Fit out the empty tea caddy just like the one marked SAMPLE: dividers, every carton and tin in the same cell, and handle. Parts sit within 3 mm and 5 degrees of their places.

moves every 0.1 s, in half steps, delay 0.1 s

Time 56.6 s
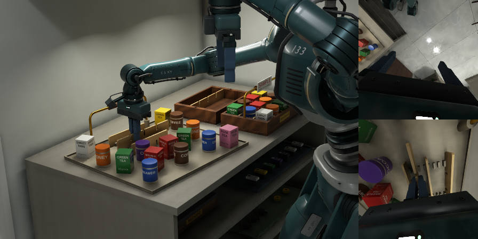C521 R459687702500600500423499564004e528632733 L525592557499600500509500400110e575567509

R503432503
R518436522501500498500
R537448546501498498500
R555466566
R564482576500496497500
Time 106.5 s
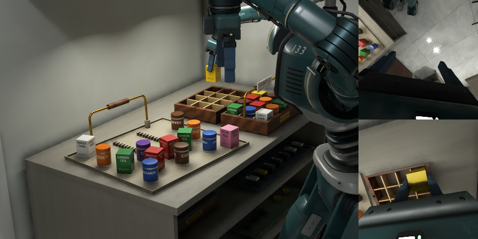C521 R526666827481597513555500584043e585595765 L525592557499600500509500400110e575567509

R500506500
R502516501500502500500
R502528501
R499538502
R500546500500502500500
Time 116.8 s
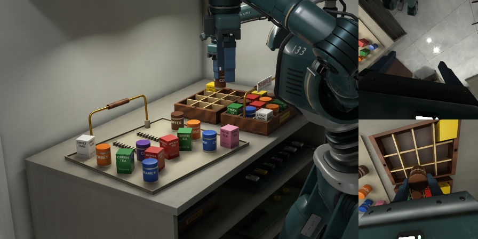C521 R533663796501600499553501585045e598589762 L525592557499600500509500400110e575567509

R531502603502504501500
R525510586
R518520556
R509520530
R503510513
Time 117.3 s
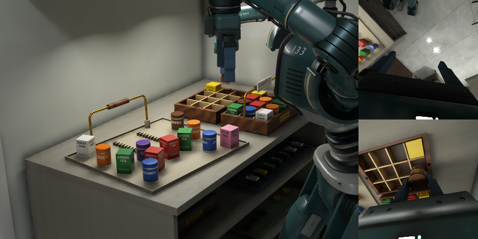C521 R539666817500600499555501584045e590595764 L525591557499600500509500400110e575567509

hold
hold
hold
R497512500
R496528499
R496546499
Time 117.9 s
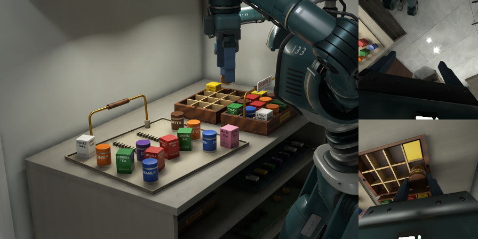C521 R539668818501600499555500584045e589596764 L525592557499600500509500400110e575567509

R497556500
R499558502
R500556500
R500542500
R500526500
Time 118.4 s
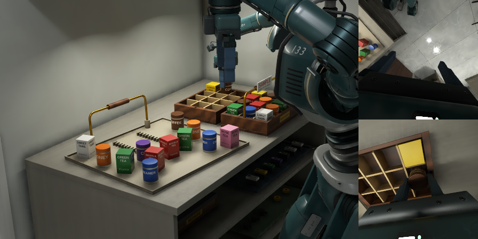C521 R539682818501600499555501584045e584600765 L525592557499600500509500400110e575567509

R500512500
hold
hold
hold
R500500500
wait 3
R500500500500500500510
R500500500500500500509
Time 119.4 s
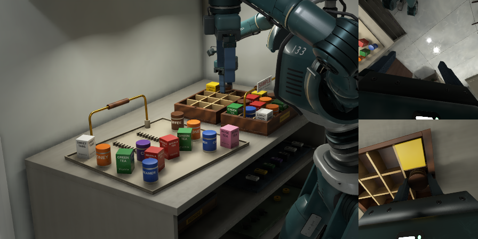C521 R539685818501600499555501584045e583601765 L525592557499600500509500400110e575567509

hold
hold
R500496500
R500486500
R500472500
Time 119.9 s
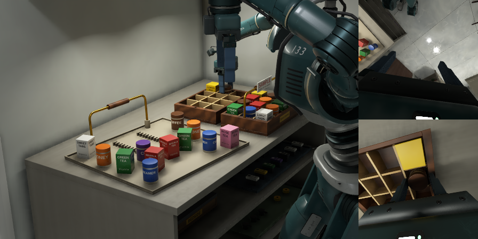C521 R539685818501600499555501584054e583601765 L525592557499600500509500400110e575567509

R498458499
R495450488
R485446462500498500500
R474454434
R464472411500498500500
